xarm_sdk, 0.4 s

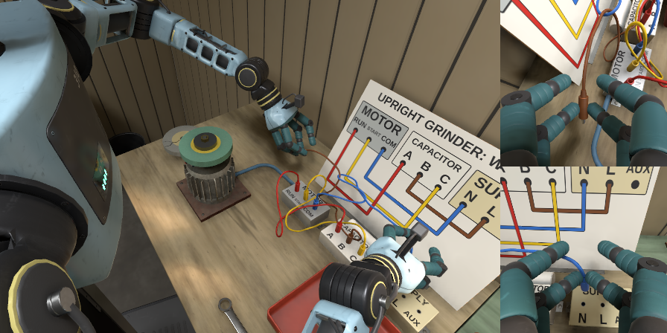R 576 -173 947, 85 26 -46, 30 -95 1, 29, tips 19 -23 131, 19 23 131, -19 9 127, -19 -8 127. L 524 173 918, 41 -54 -73, -83 -56 -6, 26, tips 19 21 131, 19 -21 131, -19 -12 131, -19 11 131. Base. Camera 216 -342 1453, 22 66 -72, 95 -33 -2
right.set_servo_cartesian([575.5, -172.7, 947.0, 178.8, -62.4, 18.5])
right.set_gripper_position(223)
right.move_thumb(18.6, -22.8, 131.0)
right.move_index(18.6, 22.7, 131.4)
right.move_middle(-18.6, 9.1, 127.5)
right.move_ring(-18.6, -8.2, 127.5)
left.set_servo_cartesian([524.0, 172.6, 917.6, -175.7, -42.6, -59.1])
left.set_gripper_position(197)
left.move_thumb(18.7, 21.1, 131.3)
left.move_index(18.6, -20.9, 131.2)
left.move_middle(-18.6, -11.6, 131.3)
left.move_ring(-18.6, 11.5, 131.4)
base.move(0.0, 0.0, 0.0)

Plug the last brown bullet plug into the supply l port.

right.set_servo_cartesian([570.4, -174.4, 936.9, 179.8, -63.8, 17.5])
right.set_gripper_position(225)
right.move_thumb(18.6, -22.7, 131.0)
right.move_index(18.6, 23.3, 131.3)
right.move_middle(-18.6, -5.0, 119.8)
right.move_ring(-18.6, 5.8, 119.9)
left.set_servo_cartesian([524.1, 172.7, 917.6, -175.7, -42.6, -59.1])
left.set_gripper_position(194)
left.move_thumb(18.7, 21.4, 131.2)
left.move_index(18.6, -20.6, 131.3)
left.move_middle(-18.6, -0.2, 126.9)
left.move_ring(-18.6, 0.1, 127.0)
base.move(-0.1, -0.2, 0.0)
